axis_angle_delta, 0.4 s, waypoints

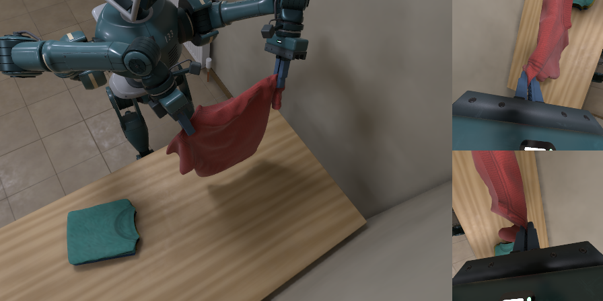R 506 -76 1346, 48 21 -85, 87 2 50, 3. L 503 204 1354, 48 -34 -81, -86 -2 -50, 4. Base. Camera 846 -243 2010, -33 29 -90, 53 85 8

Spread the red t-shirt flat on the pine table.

right position: 0.0 0.0 0.0; rotation: 0.05 -1.00 0.02 0.1; gripper: 0.0
left position: 0.0 0.0 0.0; gripper: 0.6
base: 0.0 0.0 0.0
